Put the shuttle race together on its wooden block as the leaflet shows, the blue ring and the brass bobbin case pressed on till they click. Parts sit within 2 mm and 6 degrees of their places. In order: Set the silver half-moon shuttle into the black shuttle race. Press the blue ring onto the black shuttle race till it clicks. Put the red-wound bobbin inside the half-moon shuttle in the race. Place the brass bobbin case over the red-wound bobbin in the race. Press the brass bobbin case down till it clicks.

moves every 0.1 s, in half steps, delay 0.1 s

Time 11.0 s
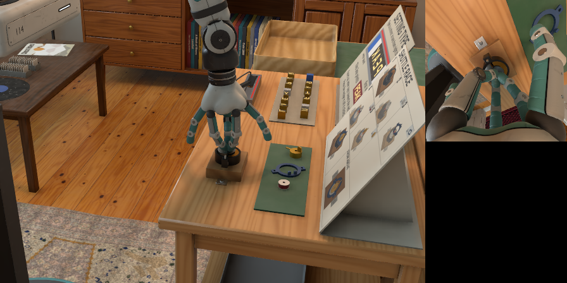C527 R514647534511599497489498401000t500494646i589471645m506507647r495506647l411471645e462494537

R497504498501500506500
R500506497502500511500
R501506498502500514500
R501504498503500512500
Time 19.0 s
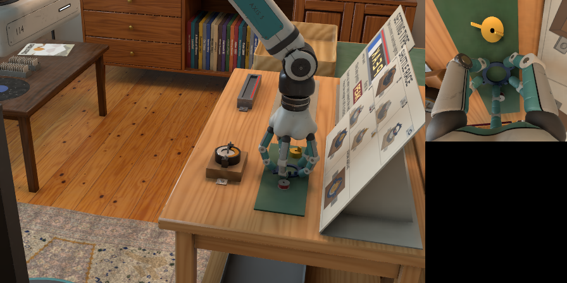C527 R549659531500600500521500402053t500467647i533489647m521529646r479528646l466489646e475527534

Rt500499500i495502500m501500500l504502500
Rt500501500i499501500m500499500r501500500l500501500
Rt500508497i491503496m495493497r505492497l508503497
hold
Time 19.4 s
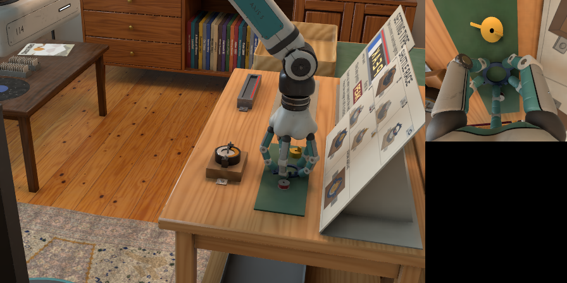C527 R550659531501600500521500402053t500467647i531490647m520528647r479529646l468490647e475527534

Rt500506498
hold
Rm497495498r504496499
Rt500502499i493503497m496494497r504495498l507503497
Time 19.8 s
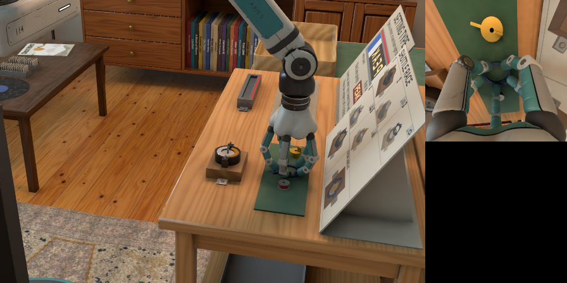C527 R550659531501600500521500402043t500474645i527490645m518525645r481525645l470490646e475527534

R496504499t500503499i492504497m495493497r505494497l508503497
R496496499t500504499i491504497m494492497r506492497l509503497
R493482500500496500500t500505498i489505496m494491496r506491496l510504496
R487460501500486500500t500506498i488505495m493490496r507491496l511504496
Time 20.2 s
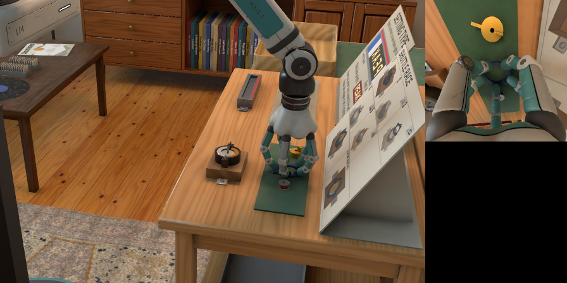C527 R549658531500600500521500402043t500474645i527490646m518525645r481525645l471490645e475526534

R476446500500474500500t500507497i487505494m492489495r508490495l512505495
R454446502500456500500t500508496i486506493m491488494r509489494l513505494
R438450505500442500500i485506492m491487493r509488493l514506493
R425460505500436500500t500509496i484507492m490486493r510487493l516506493
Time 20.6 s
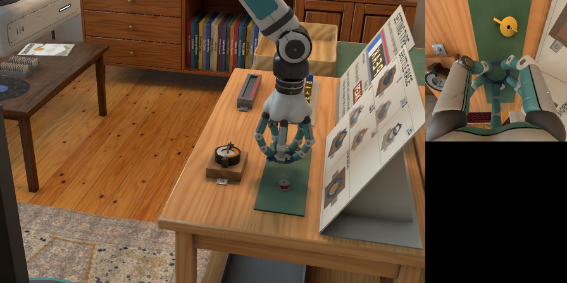C527 R544648531500600500541500409043t500474645i527490646m518525646r481525645l471490645e472514535

R420472505500432500500t500510495i483507491m489485491r511486492l517506492
R418486505499430502500t500511494i481507490r511485491l518507491
R418494505499432502500t500512494i480508490m488484490r512484491l519507491
R429500503500440500500i479508489m487483490r513483490l520507490
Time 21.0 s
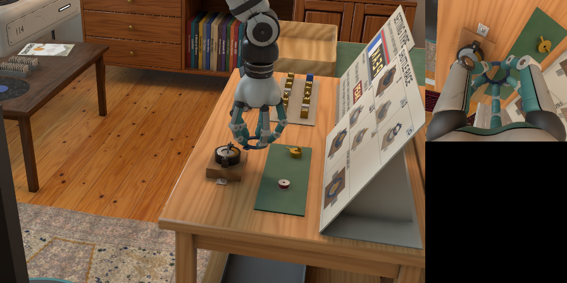C527 R527642533501600500581499441043t500474645i527490646m518525646r481525645l472490645e464499536

R444506502500452500500t500513493i478508488m487482488r514482489l521508489
R464510502500466500500t500514492i477509487m486481487r514481488l522508488
R480510500499480502500
R490506500500492503500
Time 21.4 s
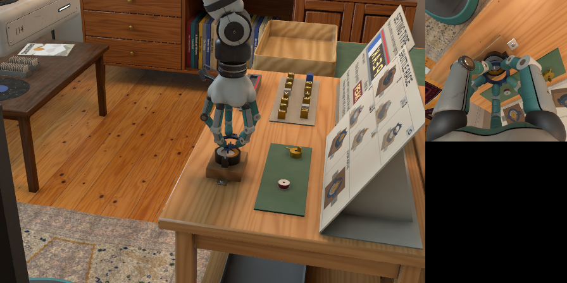C527 R515642534501600500597499475043t500474645i527490646m518525646r481525645l472490645e461494536

hold
R497500498500500500500
hold
hold
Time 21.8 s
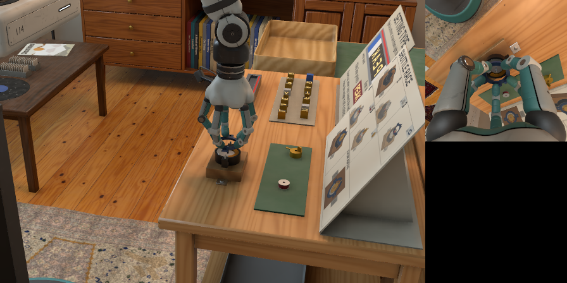C527 R514643534500600500598500479043t500474645i527490646m518525646r481525645l471490645e461494536

R498506499
R501512498
R500514497
R498512499
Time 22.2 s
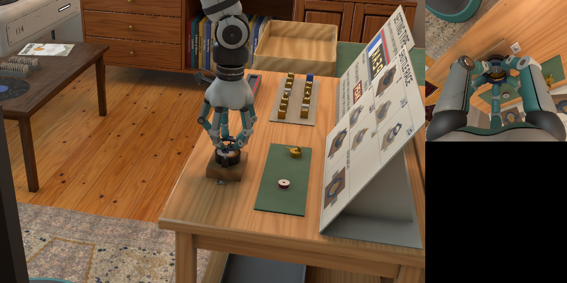C527 R514644534500600500598500479043t500474645i527490646m518525646r481525645l471490645e462495536

R498512499
R498512499498500499500
R498510499
R498508499
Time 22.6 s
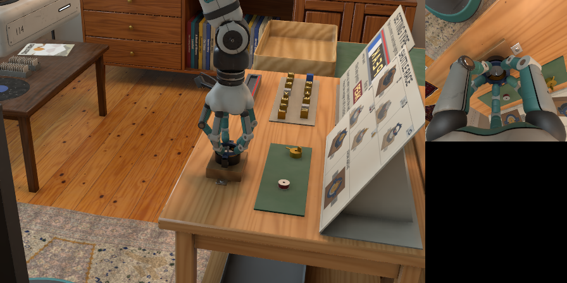C527 R514647534500600499598500478043t500474645i527490646m518525646r481525645l471490645e463497536

hold
hold
R497510498
R496514499
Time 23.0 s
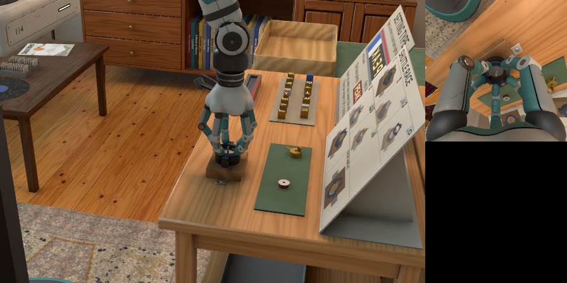C527 R514647534500600500598500479043t500474645i527490646m518525646r481525645l471490645e463497536

R496522499
R494528498
R494532498
R494532498
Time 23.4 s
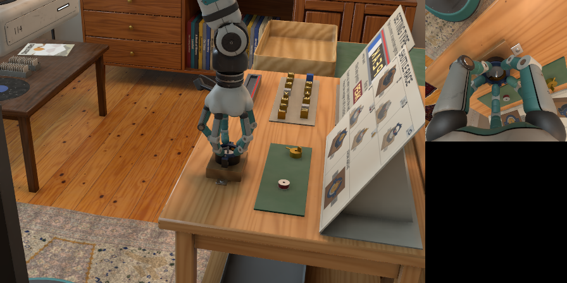C527 R514648534501600500598499479043t500474644i527490645m518525645r481525645l471490645e464498536

R494534498
R494532498
R496524499
R497514498
R497506498
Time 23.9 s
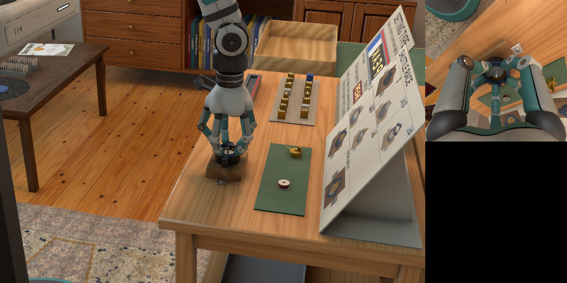C527 R514648534501600499598499479043t500474644i527490645m518525645r481525645l471490645e464498536

R498500499
hold
hold
Rt500511496i487505494m492488494r509489494l512505495
Rt500496503i504500503m499498501r502498501l494499504
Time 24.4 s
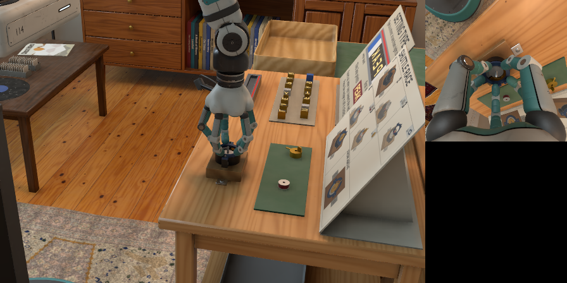C527 R514648534500600500598500479043t500474644i527490645m518525645r481525645l471489645e464497536

Rt500470509i545487506m516522507r485522507l460488506
Rt500448505i572478495m528539505r473539505l423476489
Rt500447500i574476481m528538501r474538501l428477482
Rt500467495i546485478r483523497l460487484
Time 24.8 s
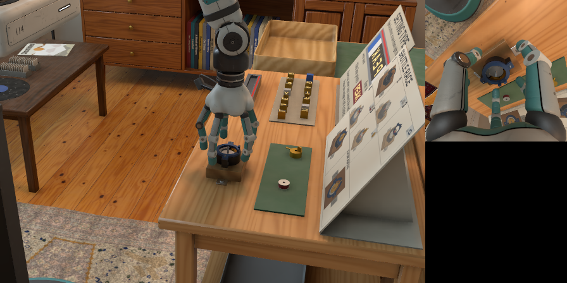C527 R514648534500600499598500479111t500435653i579474650m537551653r463551653l419473648e464497536

R497500498t500483495i521493485m512516494r488516494l487496492
Ri509497493l491497492
Rt500496498l495499496
Rm502503499
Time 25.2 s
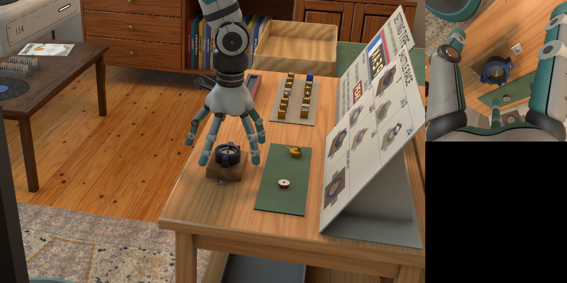C527 R514648534500600499598499479158t500411647i611464631m552571647r448571647l392465634e463497536

Rt500502500m500499500r500500499l496499496
R498498499t500509500i501500499m497496500r503497500
R498494499t500512500m495493500r505494500
R501490496t500511500m494492500r506492500
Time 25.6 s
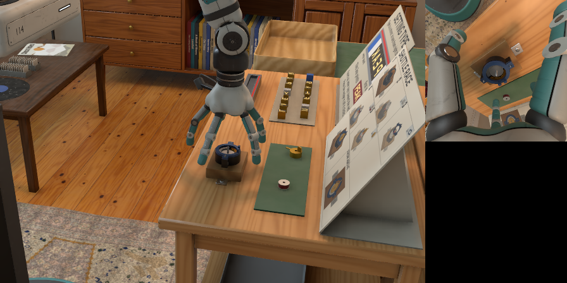C527 R514647534500600499598499479155t500416647i612463629m550569647r449570647l388464630e463497536

R505484493t500508500m494492500r506492500
R513482489501498498500t500506500m494492500r506492500
R522482483500496500500t500505500m494491500r506491500
R531484478500496500500t500505500m493491500r506491500
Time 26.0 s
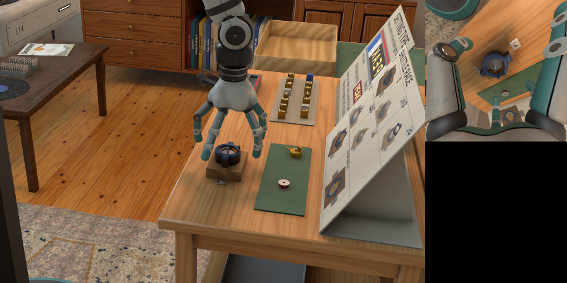C527 R517643532501600499598499480130t500427647i613463629m543559647r457560647l387464629e462495536

R539490474500496500500t500506500m493491500r506491500
R541496470500496500500t500506500m493491500r507491500
R541502470500496500500t500507500m493491500r507491500
R541506470500496500500t500508500m493491500r507490500
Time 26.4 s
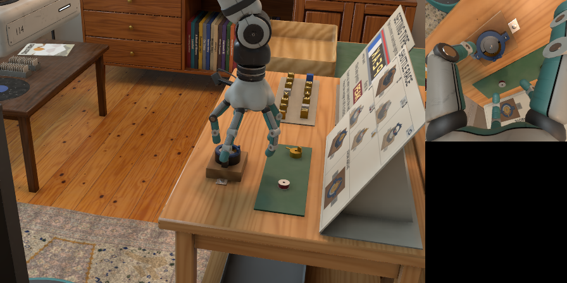C527 R526641527500600499598500483108t500434647i613463629m535548647r465549647l387464629e464498533

R541508470501496498500t500508500m493490500r507490500
R541510470501496498500t500508500m493490498r507490499
R540514472500496500500t500508500m493490494r507490495
R539520474500496500500t500509500m493491490r507491491
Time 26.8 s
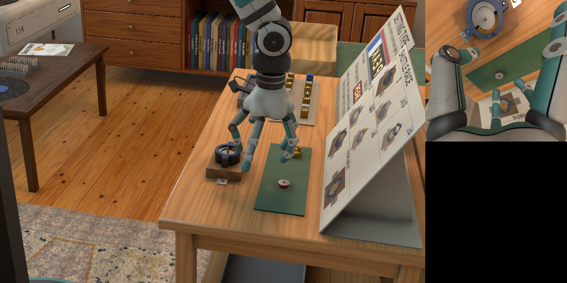C527 R535643520500600500599500486082t500444647i613463629m526536646r473537646l387464629e467504529

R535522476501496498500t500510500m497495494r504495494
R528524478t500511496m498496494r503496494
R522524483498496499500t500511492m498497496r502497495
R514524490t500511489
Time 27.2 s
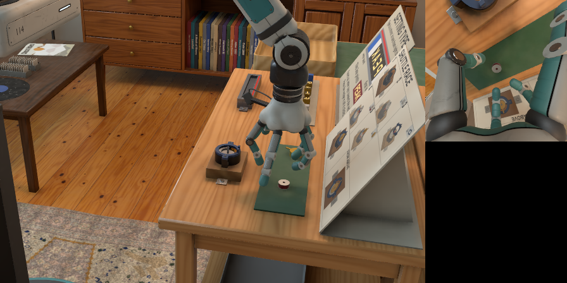C527 R543648515500600500599500488059t500458645i613463629m521528636r479529637l387464629e470513526

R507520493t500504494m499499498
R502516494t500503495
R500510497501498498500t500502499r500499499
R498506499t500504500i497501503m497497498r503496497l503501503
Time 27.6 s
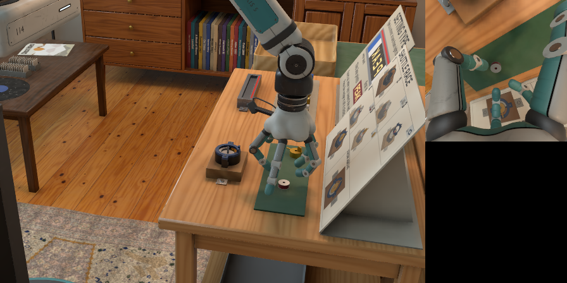C527 R545652514500600500599500490051t500465635i613463629m519526634r481527634l387464629e472519526

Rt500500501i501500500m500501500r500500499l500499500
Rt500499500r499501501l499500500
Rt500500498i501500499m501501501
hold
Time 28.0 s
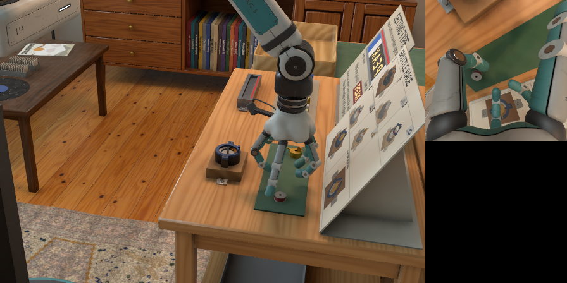C527 R545653514501600500600500491050t500466636i613464629m519527633r481526633l387463629e472519525

R492496480500498500500
R484490454500494500500i503499497
R480496442500492500500l498499498
R482506446500492500500
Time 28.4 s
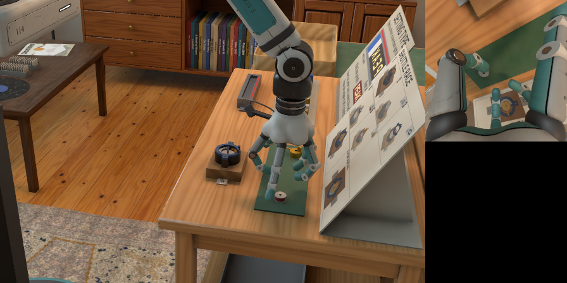C527 R543651508500600500600500493050t500468634i611464631m519526634r480527634l389464631e471518523

R487510463500494500500i502499498
Rl500500499
hold
Rl499500499
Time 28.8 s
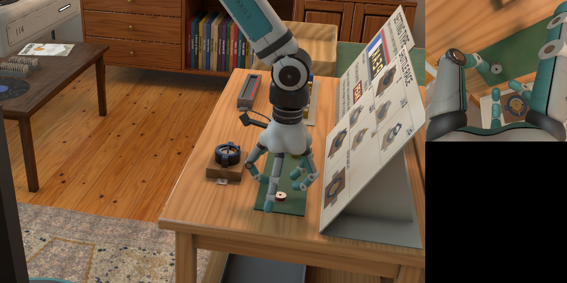C527 R541653502500600500600500497050t500468634i613463629m519526634r480527634l388464630e471518519

R498500499t500500499m500500499r500500499l498499498
R498508499t500504499m498497499r503497499
R498520499m498496499r503496499
R498528499m498496499
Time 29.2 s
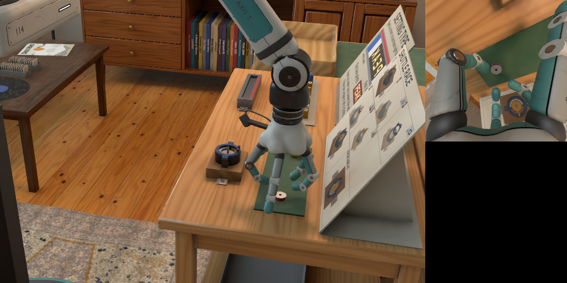C527 R541654502500600500600500497046t500470633i613463629m518525633r482525633l389464631e471519519

R498532499m497496500r503496500
R498528499m497496500r503496500
R498520499t500498500
R498510499500500500500t500502498i499500501m497496498r503496498
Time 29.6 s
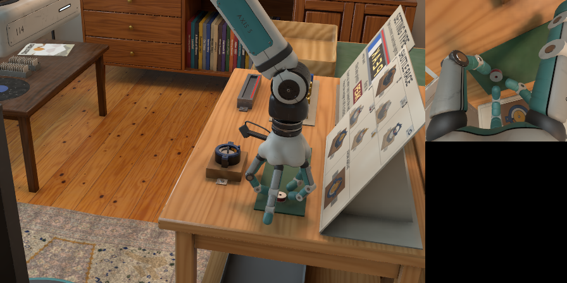C527 R541660502500600500600500497037t500471633i613463629m515520633r485521633l389464631e472524518

Rt500501500m499500500r501499500
Rt500505500m499500500
Rt500503499m499498499r501498499
Rt500501500m500500501r500499500
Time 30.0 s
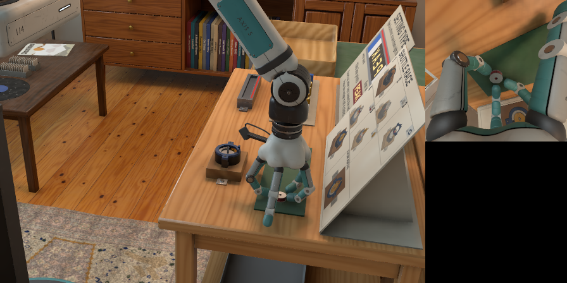C527 R541661502500600500600500497032t500474632i613463629m513519632r486519633l389464631e472525518

Rt500502501m498497501r502497500
Rt500504501m498497501r503496501
Rt500505500m497496500r503496500
Rt500505500m497495500r503496500
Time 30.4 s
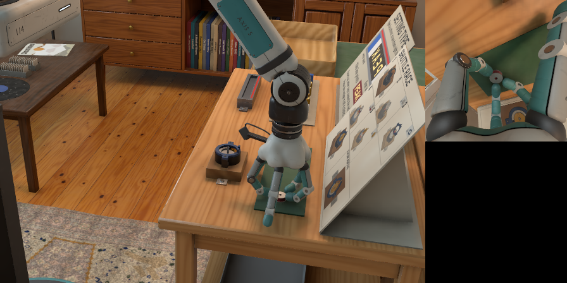C527 R541661502500600500600500497025t500478633i613463629m512516633r489516633l389464631e472525518

Rt500505500m497495500r503496500
Rt500505500m497495500r503496500
Rt500502498m498498498r502498498
Rt500504496i497501503m498497496r502497496l501501501
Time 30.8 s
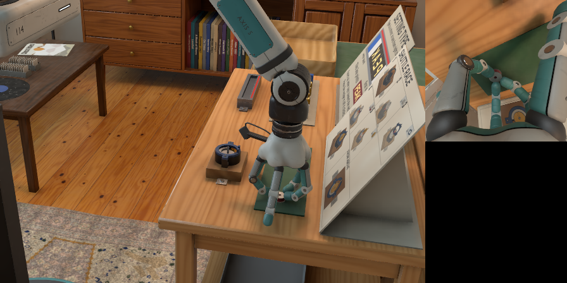C527 R541660502500600500600500497018t500481634i613463629m510513634r491513634l389464631e472525518

Ri495502505l504501503
Ri493503506m497497497l506502505
Ri493503506l505502504
Ri494502505l503501503
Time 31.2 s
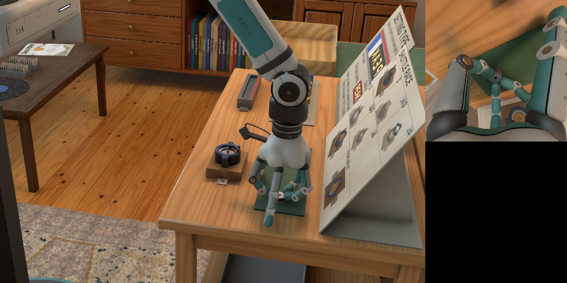C527 R541661502500600500600500497019t500481633i607466635m510513633r490513633l396466637e472525518

Ri494502505l502501501
R498496499
R497486500l503501502
R495470504500498500500l506502503
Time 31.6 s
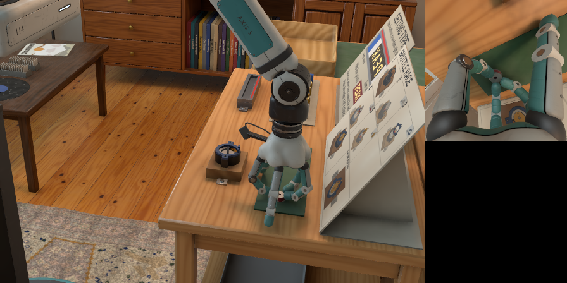C527 R541660502500600500600500497019t500481633i601468640m510513633r490513633l400468640e472525518

R490454507500496500500
R480442520500484500500
R467436536500468500500l505501502
R458444549500448500500
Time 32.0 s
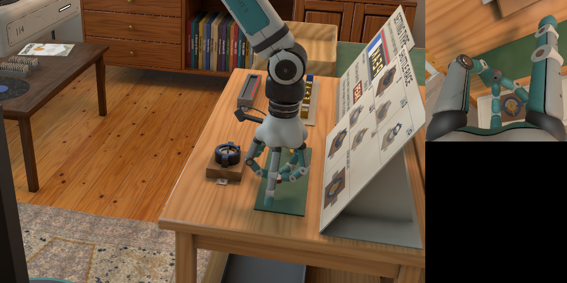C527 R538649505500600500600500506019t500481633i600468640m510513633r490513633l406470643e470515520

R449456557500430500500l504501502
R443470565500418503500
R441482569500414503500
R441494566500412500500
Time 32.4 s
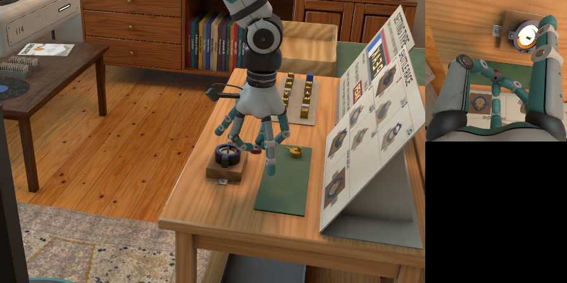C527 R527640519500600500582500558019t500481633i600468640m510513633r490513633l410471645e464500527

R444504561500412500500
R454514551502420501500
R465520539502434501500
R477522523502452501500
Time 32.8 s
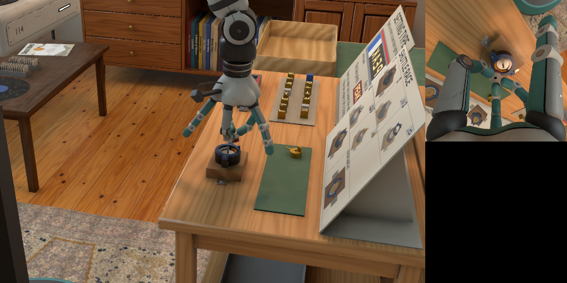C527 R517641531500600500538500593019t500481633i600468640m510513633r490513633l411471645e461494534

R487518511500470500500
R496512502500486500500
hold
hold
